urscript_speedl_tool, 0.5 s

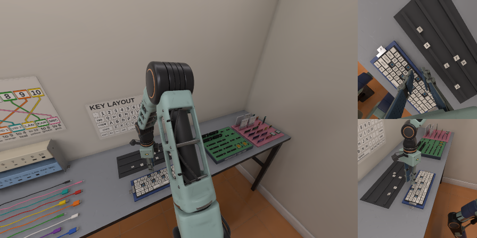R -155 653 489, 0 100 -1, -4 1 100, 25. Camera 716, 0 56 83, 100 0 0

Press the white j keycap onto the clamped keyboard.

speedl(in_tool([0.008, 0.127, -0.014, 0.00, -0.01, 1.15]), a=5)
rq_move(208)
